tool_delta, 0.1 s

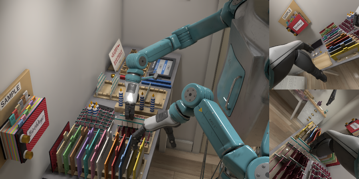R 12 882 1071, -5 99 -9, -23 -10 -97, 0, tips 15 41 124, 24 54 125, 7 53 125. L 87 749 777, 0 100 0, 100 0 0, 96, tips 15 12 123, 21 -106 124, 4 -106 125. Base. Camera 1016, 2 57 82, 100 -3 0

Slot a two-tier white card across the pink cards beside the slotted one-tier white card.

R500499504500500500500t501510496i499497499m499496498 L500500500 B500500500
